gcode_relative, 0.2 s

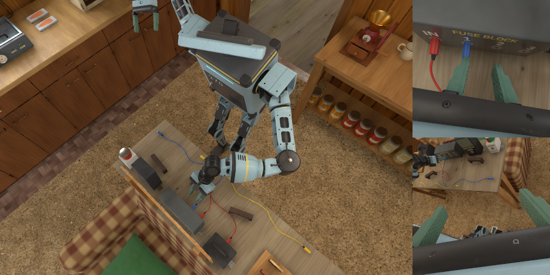R 229 -369 447, 58 48 -66, 35 -88 -33, 110. L 602 254 91, 58 -6 -81, -11 -99 0, 35. Base. Camera 765 553 1308, -31 -34 -89, -67 74 -5

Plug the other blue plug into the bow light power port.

T2 G91 G1 X-13.1 Y-38.8 Z-0.2 A-0.3 B0.0 C-7.8 S34.6
